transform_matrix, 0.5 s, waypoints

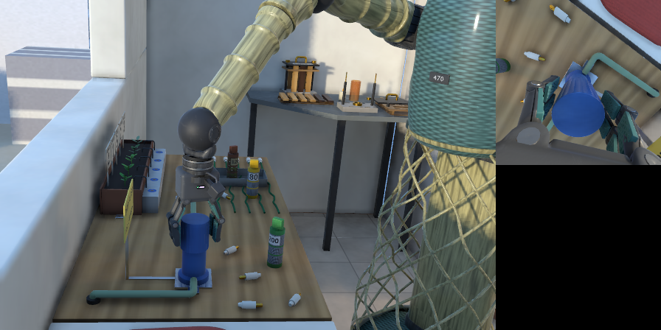R 958 -41 112, 0 -1 -100, 95 -30 1, 74. Camera 1538 829 633, -60 -73 -33, -79 62 6
matrix: 0.300 0.954 0.005 0.958 0.954 -0.300 -0.007 -0.041 -0.005 0.007 -1.000 0.112; gripper: 0.074

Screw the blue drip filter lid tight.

matrix: -0.723 0.691 0.000 0.957 0.691 0.723 0.001 -0.040 0.000 0.001 -1.000 0.112
